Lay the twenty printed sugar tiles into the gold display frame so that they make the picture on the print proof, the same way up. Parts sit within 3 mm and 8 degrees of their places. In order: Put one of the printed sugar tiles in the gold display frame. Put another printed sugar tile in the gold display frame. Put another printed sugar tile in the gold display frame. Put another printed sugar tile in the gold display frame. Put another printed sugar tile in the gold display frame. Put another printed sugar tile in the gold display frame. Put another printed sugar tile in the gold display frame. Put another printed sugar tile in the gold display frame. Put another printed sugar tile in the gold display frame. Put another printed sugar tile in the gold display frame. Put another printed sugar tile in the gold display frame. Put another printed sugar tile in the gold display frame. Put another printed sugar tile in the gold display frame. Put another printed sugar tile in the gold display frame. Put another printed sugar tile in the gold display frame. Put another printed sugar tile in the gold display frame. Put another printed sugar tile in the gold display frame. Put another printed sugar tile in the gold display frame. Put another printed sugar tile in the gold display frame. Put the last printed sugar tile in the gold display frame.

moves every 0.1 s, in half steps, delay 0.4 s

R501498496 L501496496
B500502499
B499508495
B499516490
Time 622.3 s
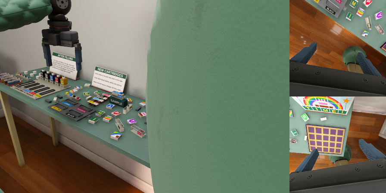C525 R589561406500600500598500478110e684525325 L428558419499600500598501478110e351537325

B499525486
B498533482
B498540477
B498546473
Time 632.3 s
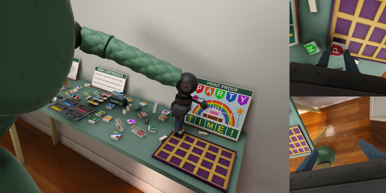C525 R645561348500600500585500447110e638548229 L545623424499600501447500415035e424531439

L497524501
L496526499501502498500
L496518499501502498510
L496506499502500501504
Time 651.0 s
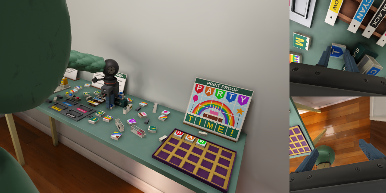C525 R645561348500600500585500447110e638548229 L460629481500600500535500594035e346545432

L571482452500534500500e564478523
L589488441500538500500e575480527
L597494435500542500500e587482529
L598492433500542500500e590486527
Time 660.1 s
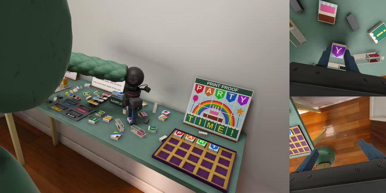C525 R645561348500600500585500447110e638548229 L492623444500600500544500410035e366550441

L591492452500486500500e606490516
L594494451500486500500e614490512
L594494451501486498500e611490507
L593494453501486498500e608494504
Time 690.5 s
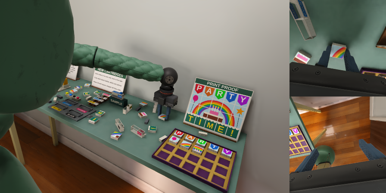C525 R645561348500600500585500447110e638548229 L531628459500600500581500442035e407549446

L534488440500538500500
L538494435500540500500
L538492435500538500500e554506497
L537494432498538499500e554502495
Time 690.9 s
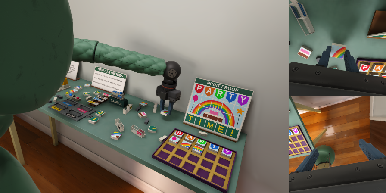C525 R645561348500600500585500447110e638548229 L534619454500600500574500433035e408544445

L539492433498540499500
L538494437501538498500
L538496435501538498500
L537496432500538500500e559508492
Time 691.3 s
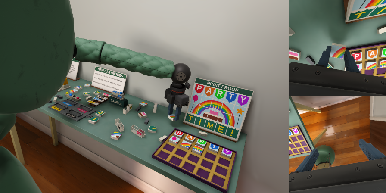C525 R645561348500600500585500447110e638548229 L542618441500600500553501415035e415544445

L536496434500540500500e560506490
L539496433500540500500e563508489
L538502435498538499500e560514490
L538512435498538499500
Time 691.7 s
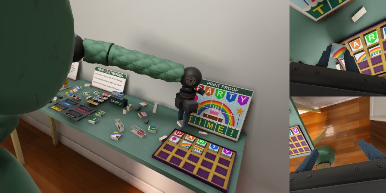C525 R645561348500600500585500447110e638548229 L550618428500600500528500404035e424544443

L536522434501538498500
L536520434501540498500
L538508435501540498500e564518483
L535502438500538500500e563512481
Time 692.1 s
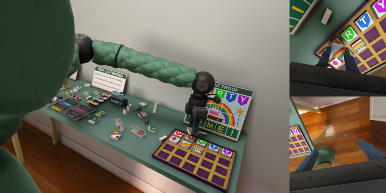C525 R645561348500600500585500447110e638548229 L558618414500600500500500400035e434544441

L531502443500538500500e559514481
L524502453500538500500e549516485
L518500466500536500500
L508498482500522500500
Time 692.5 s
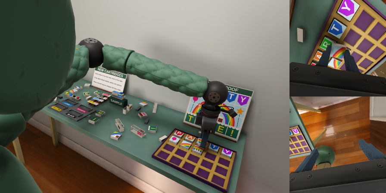C525 R645561348500600500585500447110e638547229 L566622401500600500473500404035e445547439

hold
L498496499499502497500
hold
L498496499500500500500
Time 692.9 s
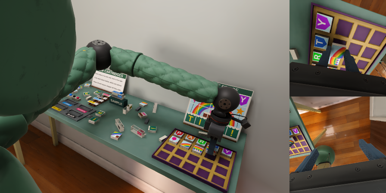C525 R645561348500600500585500447110e638547229 L572623392499600500449500414035e454548436

L498496499
hold
L498500499
L496514499
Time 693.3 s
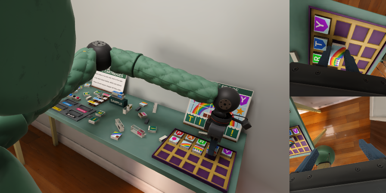C525 R645561348500600500585500447110e638547229 L572623392500600500447500415035e454548436

L496528499
L498528499
L498518499500500500510
L498506499500500500504
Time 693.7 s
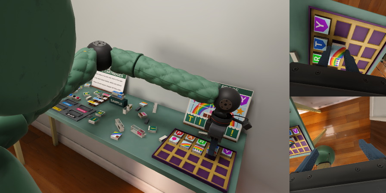C525 R645561348500600500585500447110e638547229 L572623392500600500447500415035e454548436

hold
hold
hold
hold
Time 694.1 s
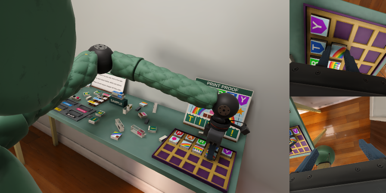C525 R645561348500600500585500447110e638547229 L572629392500600500447500415035e455551436

L496470499
L493448502e502476494
L477450518501498498500e482478503
L455470536501496498528
L430482559500494500500
L416482571500492500500e415500527
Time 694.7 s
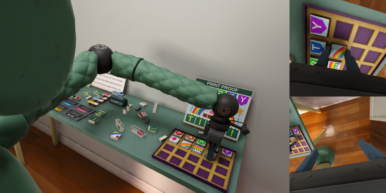C525 R645561348500600500585500447110e638547229 L572627392500600500447500415039e455551436

L409480578500492500500e405496526
L408478575500492500500e407500522
L408480575499494502500e408504518
L410480576499492502500e409506514
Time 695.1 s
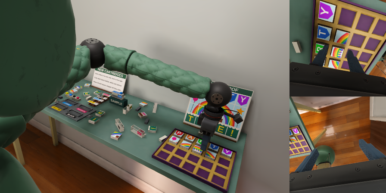C525 R645561348500600500585500447110e638547229 L564620399500600500449500414063e445547439

L410480576500492500500e410506511
L409480578500492500500e409508508
L407480579500494500500e408506504
L407482577500494500500e411508500
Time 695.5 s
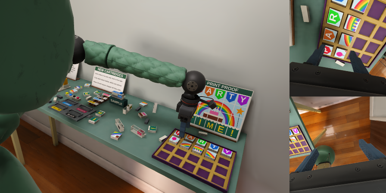C525 R645561348500600500585500447110e638548229 L546616415500600500454500411067e423545444

L410482576502492501500e415508497
L409480578502492501500e420510495
L409482578500492500500e425510492
L410482576500492500500e427512491
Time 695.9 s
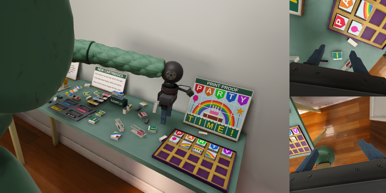C525 R645561348500600500585500447110e638548229 L527613431500600500459500409067e402545446

L407482579500492500500e428514489
L409482578500494500500e435512487
L409482580500494500500e437512486
L411482578501492503500e446510486
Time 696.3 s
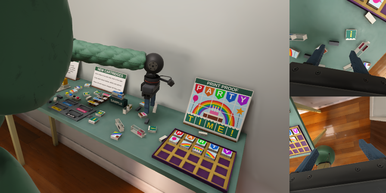C525 R645561348500600500585500447110e638548229 L507609448501600500465500406067e378547443

L409486578501492503500e448510485
L409490578500492500500e450516486
L409494578500492500500e456520488
L411498578500494500500e462514488
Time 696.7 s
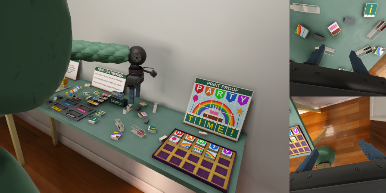C525 R645561348500600500585500447110e638548229 L491606463501600500468500405067e366548441

L413502579502494501500e468516489
L410502582502492501500e468512488
L413502581502492501500
L413508581500492500500
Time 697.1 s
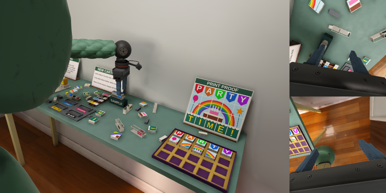C525 R645561348500600500585500447110e638548229 L473604479500600500474500403067e353551437

L413510581500492500500
L412514583500492500500e490512497
L416512582502494501500e496508499
L416510584502492501500e503508503
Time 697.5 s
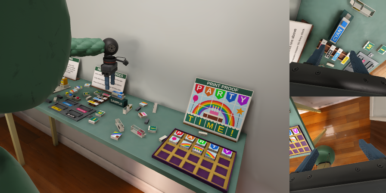C525 R645561348500600500585500447110e638548229 L455605496500600500479500402067e344553433

L419510581502492501500e510510508
L420512585502492501500e516512509
L421512588502494501500e527510515
L425514587502494501500e536510520
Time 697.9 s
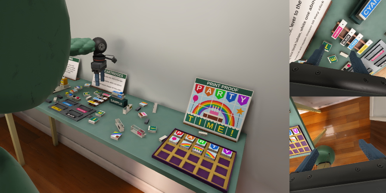C525 R645560348500600500585500447110e638548229 L436609515500600500484500401067e340556431

L435520584502492501500e543510523
L447528573502492501500e548516526
L464534553502492501500e543518523
L479538533502494501500e537518521
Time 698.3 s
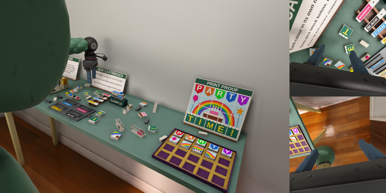C525 R645561348500600500585500447110e638548229 L421611530500600500489500401067e340558432

L491524516502496501500
hold
hold
hold
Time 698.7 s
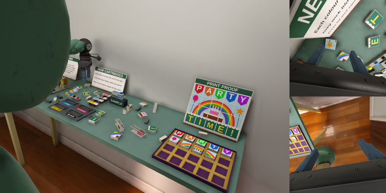C525 R645561348500600500585500447110e638548229 L410617545500600500495500400067e346560435

hold
hold
L503496497
hold
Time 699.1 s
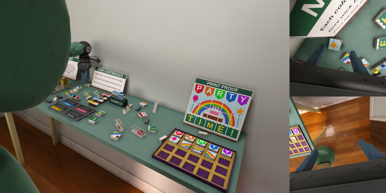C525 R645560348500600500585500447110e638548229 L409621548500600500496500400067e347561436

L503494497
hold
hold
hold
L501522498500498500500
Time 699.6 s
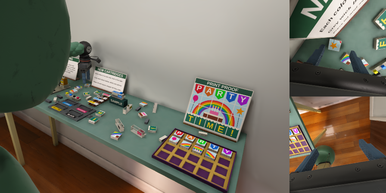C525 R645560348500600500585500447110e638548229 L409621548500600500496500400067e348561436

L501546498
L501548498500498500500
L501528498500498500464
hold
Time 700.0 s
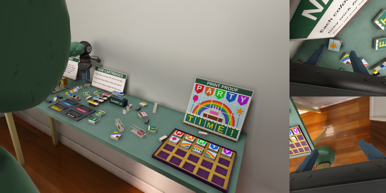C525 R645560348500600500585500447110e638548229 L409621548500600500496500400067e348561436

hold
hold
hold
hold
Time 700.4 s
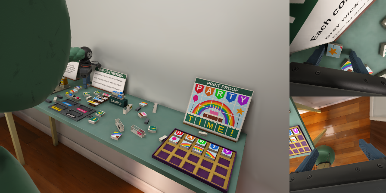C525 R645561348500600500585500447110e638548229 L410630548500600500498500400064e348564436

L499496497500500500496
hold
L499494497
L501490498
L501484498
L501464498
L502446494500502500500e517480506
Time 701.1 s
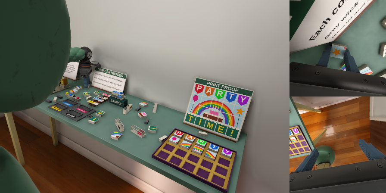C525 R645560348500600500585500447110e638548229 L409629548500600500498500400035e348565436

L519446479500510500500
L541462459500518500500
L562470438500524500500
L576470428500528500500e501490498
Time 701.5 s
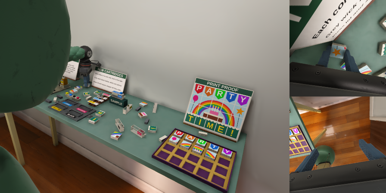C525 R645560348500600500585500447110e638548229 L409627548500600500498500400035e348564436

L582466422500528500500e508486502
L586464419498528499500e513486504
L583466420498528499500e515490505
L583466420499530497500e520490509
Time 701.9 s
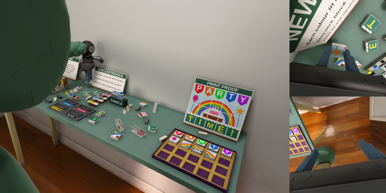C525 R645560348500600500585500447110e638548229 L417618541500600500487500401035e346560435

L583466420499528497500e524488510
L583468420498528499500e530488512
L583468420500528500500e534486513
L586472419500528500500e537488514
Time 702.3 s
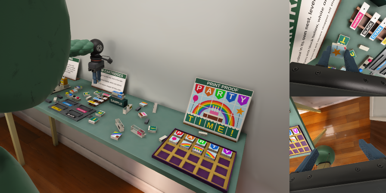C525 R645561348500600500585500447110e638548229 L434612525499600500468500405035e345557434

L583480420500528500500e539490515
L586490419498528499500e545490517
L583494420498528499500
L586496417498530499500
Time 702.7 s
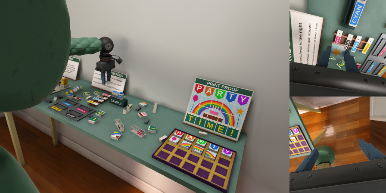C525 R645561348500600500585500447110e638548229 L451606509500600500449500414035e347554435

L586496417500530500500e558496521
L584500418500528500500e561492520
L586502417501528498500e567492520
L582508422499528497500e565500519
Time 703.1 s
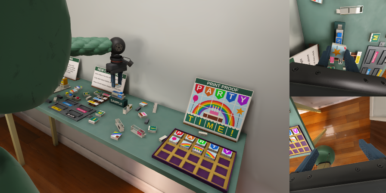C525 R645561348500600500585500447110e638548229 L468604492500600500433500426035e354551437

L583512420498528499500e573500520
L583512420500528500500e578500519
L581514419500528500500e579504517
L584512418500528500500e587502516
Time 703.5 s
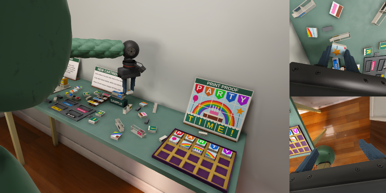C525 R645561348500600500585500447110e638548229 L486604476500600501419500441035e364549441

L581512421498528499500e586502513
L583512420499528497500e593504511
L583514420501528498500e594506510
L584514418501528498500e599508507
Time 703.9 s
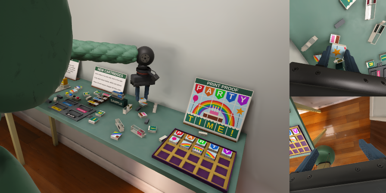C525 R645561348500600500585500447110e638548229 L506608457499600500408500461035e382548444

L581512421500528500500e600508503
L583514420498528499500e603510500
L582512422500528500500e604512496
L582512422501528498500e606512492
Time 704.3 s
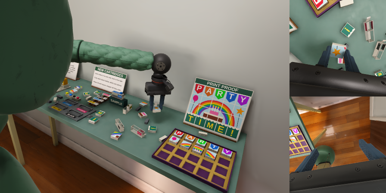C525 R645561348500600500585500447110e638548229 L522610443500600500403500478035e395548446

L581514419501528498500e607514489
L581514419499528497500e608516485
L581516419500528500500e607518480
L583514420500528500500e611520475
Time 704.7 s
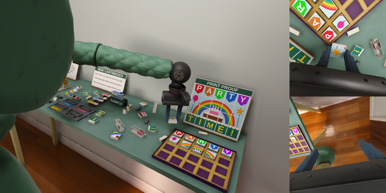C525 R645561348500600500585500447110e638548229 L541614424499600500400499500035e419549445

L583514420501528498500e611520471
L582512422501528498500e607522468
L575514424501528498500e600520465
L569512430498528499500e594522463
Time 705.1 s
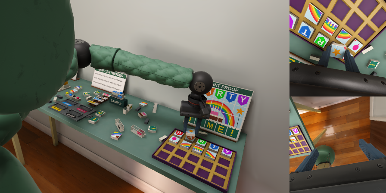C525 R645561348500600500585500447110e638548229 L556617410500600500402500518035e435550443

L556508445498528499500
L543506459500526500500
L519502479501516498500
hold
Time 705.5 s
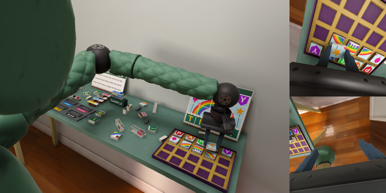C525 R645561348500600500585500447110e638547229 L574621394500600500407499537035e455552436

hold
hold
hold
hold
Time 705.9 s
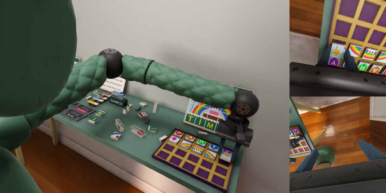C525 R645561348500600500585500447110e638547229 L583623385499600500415499552035e466554432

hold
L496496501
hold
hold
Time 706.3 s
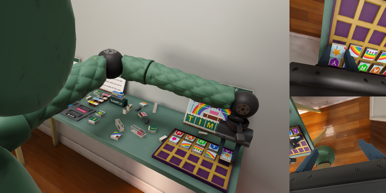C525 R645561348500600500585500447110e638547229 L583623385500600500415500552035e466554432

hold
L496514499
L496530499
L496532501
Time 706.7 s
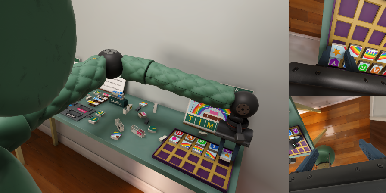C525 R645561348500600500585500447110e638547229 L583623385500600500415500552035e465554432

L497516501500500500510
L498504499500500500504
hold
hold
